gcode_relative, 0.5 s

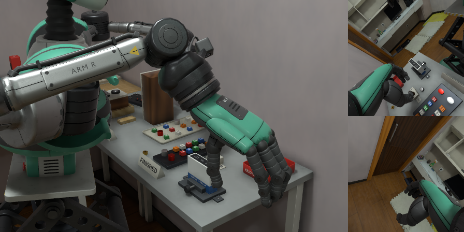R 261 -479 343, 1 -1 -100, 77 -63 2, 60, tips 15 9 124, 21 84 125, 4 84 125, -12 85 122, -27 87 109. L 398 174 206, -1 0 -100, -10 99 0, 34, tips 15 -22 124, 24 -71 125, 6 -71 125, -10 -41 66, -21 -39 59. Base. Camera 50 -907 645, 24 89 -39, 96 -27 -3

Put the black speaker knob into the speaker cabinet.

T1 G91 G1 X0.0 Y0.0 Z0.0 A0.0 B0.0 C0.0 S60.5
T2 G91 G1 X9.7 Y-27.1 Z-104.0 A-0.1 B-0.2 C-30.0 S33.7
